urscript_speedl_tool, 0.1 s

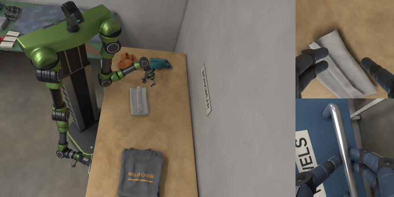R -270 1741 548, 83 50 -25, -48 87 15, 5, tips 0 -10 145, 12 12 147, -12 11 147. L 159 1499 1191, 0 100 -1, 83 0 -56, 50, tips 0 34 145, 12 -33 146, -12 -33 147. Base. Camera 2432, 8 82 57, 99 -10 0

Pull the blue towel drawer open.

speedl(in_tool([0.000, 0.000, 0.000, 0.00, 0.00, 0.00]), a=5) # right
rq_move(255) # right
set_thumb([0.000, 0.028, -0.023]) # right
set_index([0.000, -0.048, -0.011]) # right
set_middle([0.000, -0.040, -0.018]) # right
speedl(in_tool([0.000, 0.000, 0.000, 0.00, 0.00, 0.00]), a=5) # left
rq_move(154) # left
set_thumb([0.000, 0.000, 0.000]) # left
set_index([0.000, 0.000, 0.000]) # left
set_middle([0.000, 0.000, 0.000]) # left
set_base([0.000, 0.000, 0.00])
